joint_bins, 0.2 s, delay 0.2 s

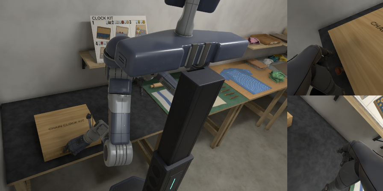R joints -28 -6 4 117 -10 -76 16, 393 -89 260, -1 1 -100, 99 13 -1, 71, tips 15 -12 123, 15 104 124, 6 44 74, -10 40 66, -21 39 60. L joints -25 -35 13 91 -42 -56 135, 250 352 64, 34 0 -94, -1 -100 0, 72, tips 15 12 123, 15 -106 124, 7 -44 74, -10 -40 66, -21 -39 60. Torso joints 796. Base. Camera -476 520 996, 64 -50 -59, -52 -84 15

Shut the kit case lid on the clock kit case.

128 128 128 128 128 128 128 188 128 128 128 128 128 128 128 128 128 128 128 128 128 128 128 130 122 127 139 130 125 124 192 128 128 128 128 128 128 128 128 128 128 128 128 128 128 128 128 128 128 128
